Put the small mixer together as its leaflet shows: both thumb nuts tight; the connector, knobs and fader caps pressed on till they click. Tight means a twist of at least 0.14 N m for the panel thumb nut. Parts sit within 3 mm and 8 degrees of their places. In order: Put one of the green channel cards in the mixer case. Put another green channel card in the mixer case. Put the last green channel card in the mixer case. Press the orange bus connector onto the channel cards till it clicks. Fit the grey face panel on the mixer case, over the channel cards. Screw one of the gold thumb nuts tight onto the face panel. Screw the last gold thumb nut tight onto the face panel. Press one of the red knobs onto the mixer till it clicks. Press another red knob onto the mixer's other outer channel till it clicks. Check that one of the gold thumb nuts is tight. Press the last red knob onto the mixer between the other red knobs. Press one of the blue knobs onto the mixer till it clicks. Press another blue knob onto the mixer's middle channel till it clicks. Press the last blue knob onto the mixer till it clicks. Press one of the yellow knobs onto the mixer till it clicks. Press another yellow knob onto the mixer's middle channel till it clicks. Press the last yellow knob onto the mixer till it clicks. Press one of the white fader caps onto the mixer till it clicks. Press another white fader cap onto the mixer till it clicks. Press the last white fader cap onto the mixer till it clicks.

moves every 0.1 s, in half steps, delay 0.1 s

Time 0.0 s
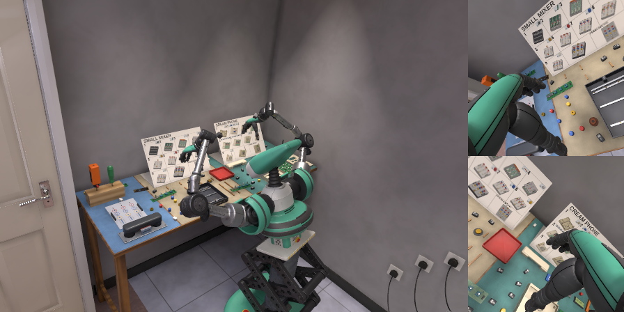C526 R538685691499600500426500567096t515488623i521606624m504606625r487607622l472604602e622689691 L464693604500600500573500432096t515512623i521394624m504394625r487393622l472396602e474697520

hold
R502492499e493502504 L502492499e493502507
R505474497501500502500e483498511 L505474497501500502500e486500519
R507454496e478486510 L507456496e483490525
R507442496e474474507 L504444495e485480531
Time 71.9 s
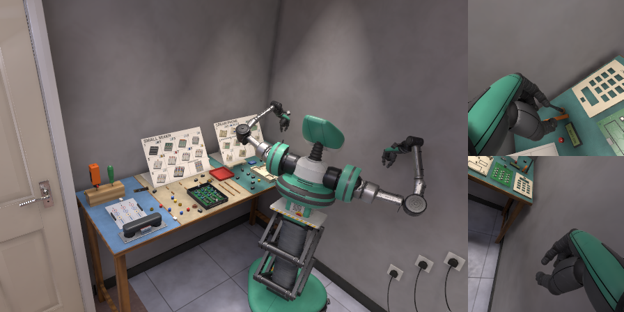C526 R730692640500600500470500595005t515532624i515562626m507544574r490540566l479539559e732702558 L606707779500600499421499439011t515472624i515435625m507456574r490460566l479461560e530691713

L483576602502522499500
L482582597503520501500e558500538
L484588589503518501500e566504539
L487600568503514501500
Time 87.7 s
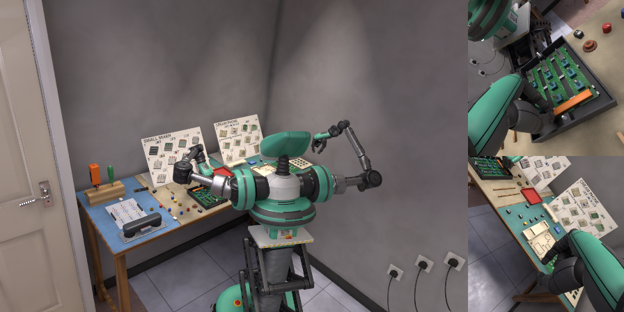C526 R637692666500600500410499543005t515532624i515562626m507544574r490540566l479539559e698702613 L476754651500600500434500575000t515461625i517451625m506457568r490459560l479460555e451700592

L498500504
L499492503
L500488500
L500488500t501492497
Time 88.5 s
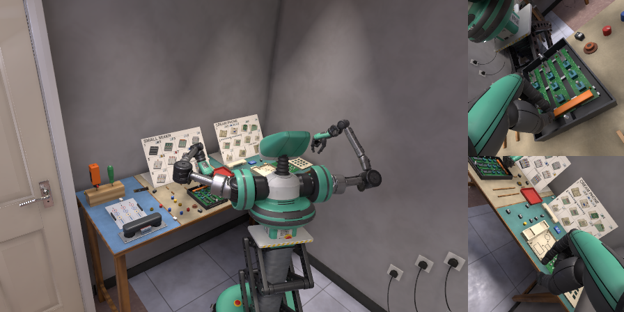C526 R637692667500600500410500543005t515532624i515562626m507544574r490540566l479539559e698702613 L476752651500600500434500575000t515460624i518450625m506456566r490458559l478460554e451700592

Lm500500498r500499498l500499498
hold
Lt501494497i501504498m500500502r500501501l501501501
Lt501503499i499493500m500500506r500502504l501502505
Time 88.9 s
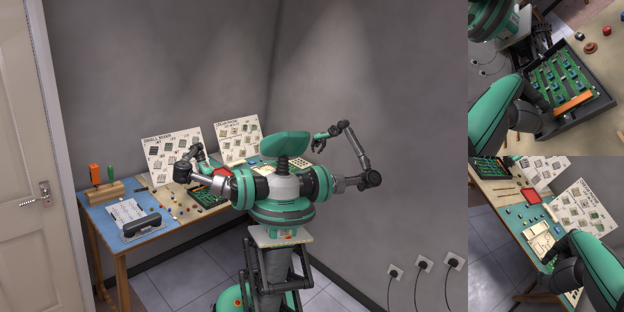C526 R637692667500600500410500543005t515532624i515562626m507544574r490540566l479539559e698702613 L475752651500600500434500575000t514460624i517451625m506456564r490457557l478458551e451700592

Lt500510500i498484501m500500506r500501506l500501505
Lt500510501i498486501m500500506r500501504l500501503
Lm500500502l500500502
Li499498500m500500502r500500502l500500502
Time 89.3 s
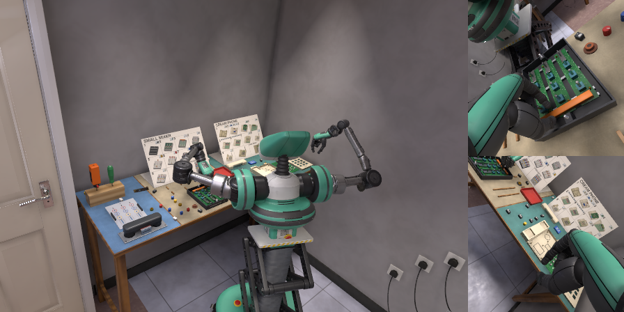C526 R637692667500600500410500543005t515532624i515562626m507544574r490540566l479539559e698702613 L475752651500600500434500575008t515469624i516436626m506456571r490459562l478460556e451700592

Lm500500502r500500502
Lr500500502l500500502
L500506500r500500502
L498514501t500499500m500501501
L498518501l501501501
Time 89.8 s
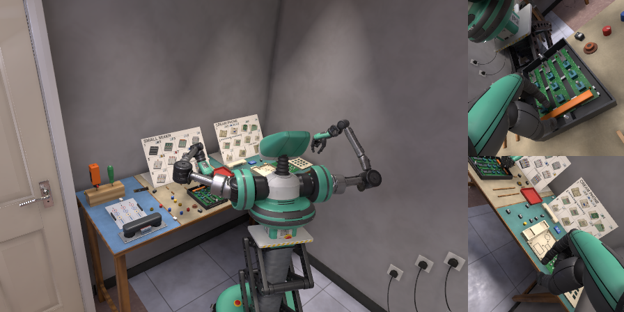C526 R637692667500600500410500543005t515532624i515562626m507544574r490540566l479539559e698702613 L475752651500600500434500575010t515471624i515436626m506456573r490459565l478460559e451700592

L498518501
Lr500501500
L500504500
hold
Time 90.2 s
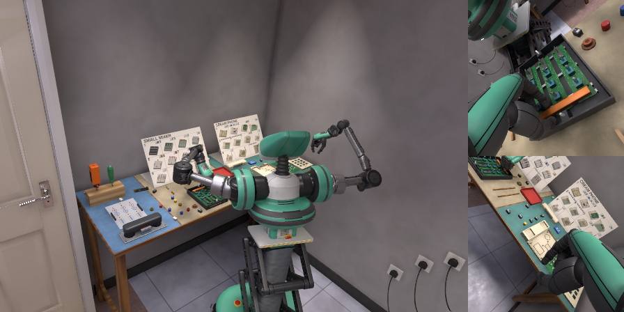C526 R637692667500600500410500543005t515532624i515562626m507544574r490540566l479539559e698702613 L475756652500600500434500575008t515469624i515436626m506457574r490459566l479461560e451701592

hold
Lt500496500i501506500
hold
Lt500496500i501506500
Lt500496500i500501499
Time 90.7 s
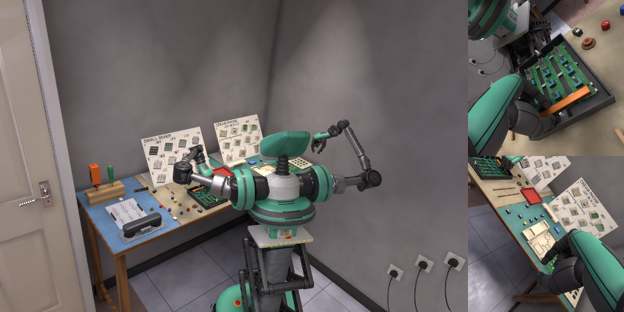C526 R637692667500600500410500543005t515532624i515562626m507544574r490540566l479539559e698702613 L475756652500600500434500575002t515466624i516439626m506457574r490460566l479461560e451701592

Lt500496500i500501499
Lt500499500i500505499
Lt500496498i501510498m500500498r500499498l500499498
Lm500500497r500500497l501500497
